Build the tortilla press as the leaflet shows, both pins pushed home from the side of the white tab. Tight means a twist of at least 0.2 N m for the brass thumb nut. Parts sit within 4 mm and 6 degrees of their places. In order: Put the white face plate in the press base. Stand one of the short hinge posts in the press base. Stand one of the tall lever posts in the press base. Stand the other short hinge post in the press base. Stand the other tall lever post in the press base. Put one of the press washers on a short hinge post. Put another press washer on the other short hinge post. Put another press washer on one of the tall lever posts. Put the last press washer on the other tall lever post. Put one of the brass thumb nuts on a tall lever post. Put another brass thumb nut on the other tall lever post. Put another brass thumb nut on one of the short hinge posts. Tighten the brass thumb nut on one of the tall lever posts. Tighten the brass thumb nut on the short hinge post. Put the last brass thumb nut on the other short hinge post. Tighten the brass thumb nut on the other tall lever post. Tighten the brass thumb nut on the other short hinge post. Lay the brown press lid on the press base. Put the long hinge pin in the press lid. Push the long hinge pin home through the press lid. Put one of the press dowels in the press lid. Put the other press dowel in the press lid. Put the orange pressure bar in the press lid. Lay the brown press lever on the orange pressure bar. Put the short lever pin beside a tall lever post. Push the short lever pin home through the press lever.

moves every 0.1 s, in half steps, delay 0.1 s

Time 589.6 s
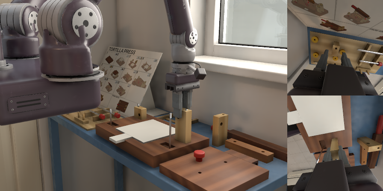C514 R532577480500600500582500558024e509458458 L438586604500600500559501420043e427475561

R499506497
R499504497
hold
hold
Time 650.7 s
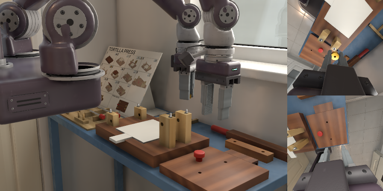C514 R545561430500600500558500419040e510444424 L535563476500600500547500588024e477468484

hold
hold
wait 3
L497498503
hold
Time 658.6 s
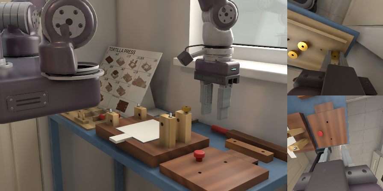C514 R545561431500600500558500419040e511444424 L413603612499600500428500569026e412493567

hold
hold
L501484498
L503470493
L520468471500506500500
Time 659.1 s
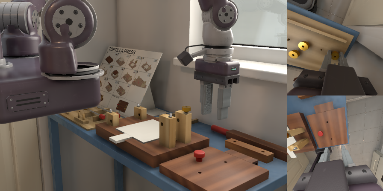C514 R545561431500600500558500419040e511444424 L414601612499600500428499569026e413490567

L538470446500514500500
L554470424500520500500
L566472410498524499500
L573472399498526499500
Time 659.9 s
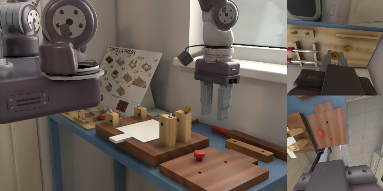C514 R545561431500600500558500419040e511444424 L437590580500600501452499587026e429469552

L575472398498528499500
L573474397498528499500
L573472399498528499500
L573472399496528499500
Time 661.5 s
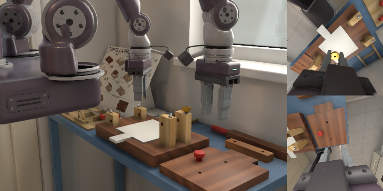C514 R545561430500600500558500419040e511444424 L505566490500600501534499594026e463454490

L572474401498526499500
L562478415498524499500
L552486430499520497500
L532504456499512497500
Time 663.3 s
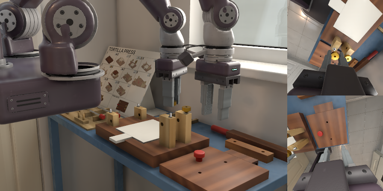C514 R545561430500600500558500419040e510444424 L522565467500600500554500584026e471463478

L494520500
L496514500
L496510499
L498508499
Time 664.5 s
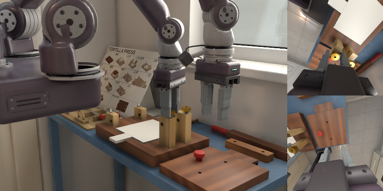C514 R545561430500600500558500419040e510444424 L521571466500600500555499583036e473466478

L498490499
L497478501
L493468506500502500500
L485462516500508500500
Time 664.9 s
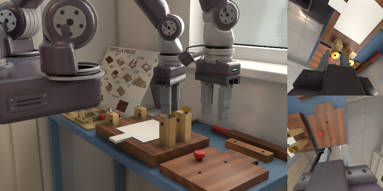C514 R545561430500600500558500419040e510444424 L521567467500600500556500583036e471463478

L471468536500520500500
L453484561500536500500
L440494580500546500500
L430498593499552502500
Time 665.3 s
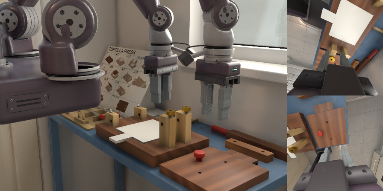C514 R545561430500600500558500419040e511444424 L512563479501600500574499567036e465455485

L424498597501554503500
L424496597501556503500
L424496597501558503500
L424498597502556501500
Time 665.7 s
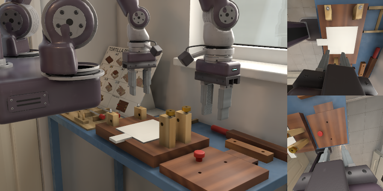C514 R545561430500600500558500419040e511444424 L496563500501600499595499530036e456449497

L423498601502556501500
L424498599501556503500
L424498599501556503500
L424498599502556501500
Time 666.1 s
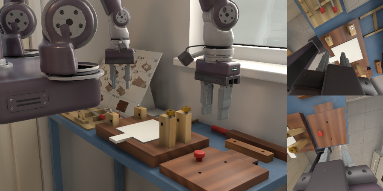C514 R545561431500600500558500419040e511444424 L480563522501600499599499488036e447445509

L424498599502558501500
L426498600503556503500
L423498601503556503500
L427498596501554503500
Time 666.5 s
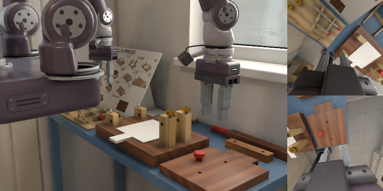C514 R545561431500600500558500419040e511444424 L464562544501600499585498448036e438445520

L429498591502552501500
L440498580504546501500
L454498559503534503500
L468498539503522503500
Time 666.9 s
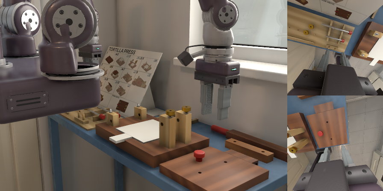C514 R545561431500600500558500419040e511444424 L451562560501600499563499422036e432446529

L483498523504512501500
L492498510502504501500
hold
hold
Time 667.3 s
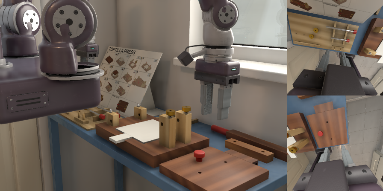C514 R545561431500600500558500419040e511444424 L449562563500600500558500419036e431447530

hold
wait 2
L499498497
hold
hold
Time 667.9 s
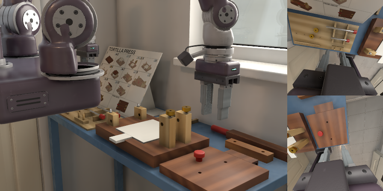C514 R545561431500600500558500419040e511444424 L449562563500600500559500419036e431447530

hold
B496502500
B486508501
L496498499 B473516501
L490498498 B462523501
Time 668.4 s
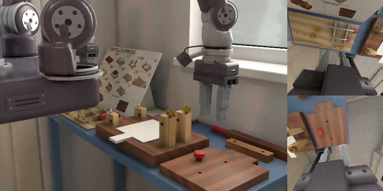C514 R542562430499600500558501419040e503444423 L446562563499600500559500419036e423446529

B458525502
B461523502
B469519501
B482511501
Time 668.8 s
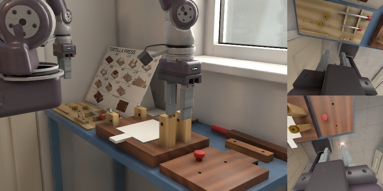C514 R519560429500600500558500419040e484444422 L422562561501600500559500419036e404447528

hold
hold
hold
hold
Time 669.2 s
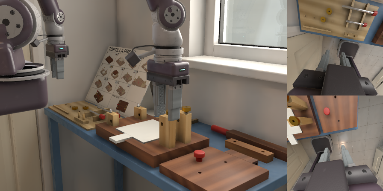C514 R518561429500600500559500419040e483444422 L421562561500600500559500419036e402447528

hold
R498496506500488500500 L500504506500488500500
R505498515500472500500 L509514516500474500500
R512500530500450500500 L521526530500454500500
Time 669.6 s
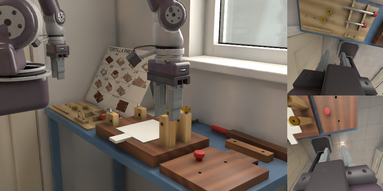C514 R518561430500600500564500423040e483445423 L421563562500600500564500423036e403448530

R516500543500428500500 L526534542500432500503
R521498551500412500500 L531544553502416501500
R522498558503402499500 L534550561503404499500
R520498559503398499500 L536552561503400499500
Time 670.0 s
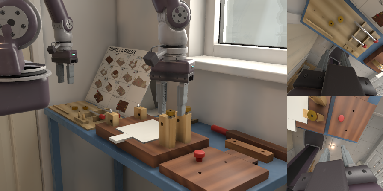C514 R522561440500600499596500471040e485447430 L427572572499600499595500468039e409459540

R522498560502396501500 L537552564503398499500
R522498558502396501500 L537552564503400499500
R522498560503396499500 L538552562503402499504
R522498560501396498500 L533552554503414499500
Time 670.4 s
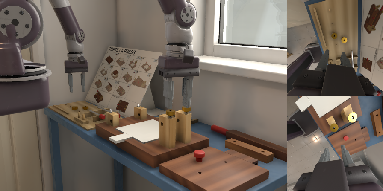C514 R527561454500600500587501549040e487451437 L436584587499600499590501544039e415475550

R522498558500396500500 L525548542503432499500
R522498558502396501500 L513540522503460499500
R522500558502400501500 L504530506503486499500
R520504553503406499500 L500516500503496499500
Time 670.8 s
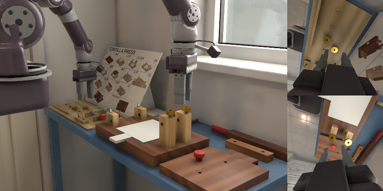C514 R531561466500600499536501593040e489454442 L440593594500600499565501576043e417484554

R517510543503422499500
R510518523501454498500
R503524508501482498500
R500516500
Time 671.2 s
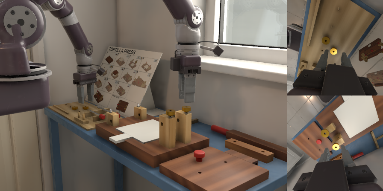C514 R535564476501600499478501598040e491461449 L440595595500600500564500577043e418486554

hold
hold
hold
hold
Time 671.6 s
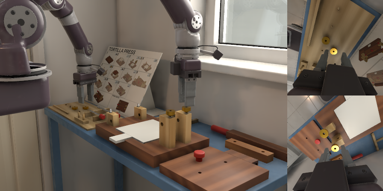C514 R535565476501600500478501598040e491461449 L440595595500600500564500577043e418486554

R499500497
R500500496
R500498494
R500498496
hold
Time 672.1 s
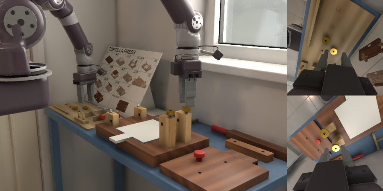C514 R535566476501600500478501598040e492461448 L440595595500600500564500577043e418486554

hold
L498512495
L495528492
L494534493
L495530496503500499500
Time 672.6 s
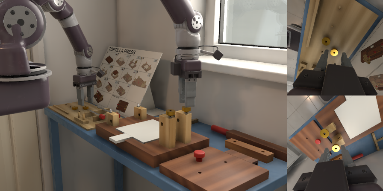C514 R535566476501600500478501598040e492461448 L440600594500600499564500577043e418490555

L499516497503500499500
hold
hold
L498498499500500500460
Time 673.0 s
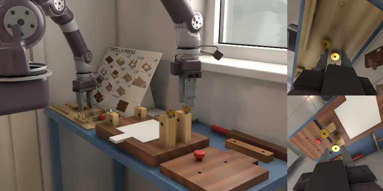C514 R535566476501600500478501598040e492461448 L440603594500600500564500577043e418491555

L498498499500500500460
L499498497500500500468
hold
hold
hold
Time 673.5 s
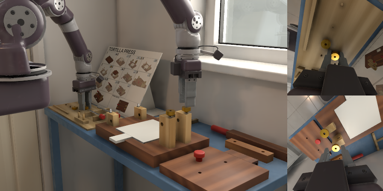C514 R535566476501600500478501598040e492461448 L439603594500600500564500577026e418492555

hold
L501484498
L504470495500498500500
L521466478500492500500
L541466460500486500500
